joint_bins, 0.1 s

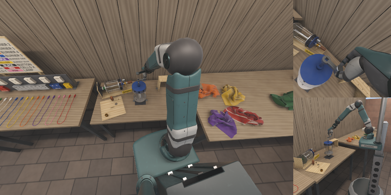R joints 1 21 113 9 4, 612 7 344, 0 5 -100, 100 -8 0, 10, tips 15 29 124, 15 63 125, 6 45 63. Torso joints 704. Camera 10 154 926, 56 -15 -82, -26 -96 0

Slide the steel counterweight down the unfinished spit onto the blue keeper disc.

128 130 129 124 128 0 128 128 128 128 128 128 128 128 128 128
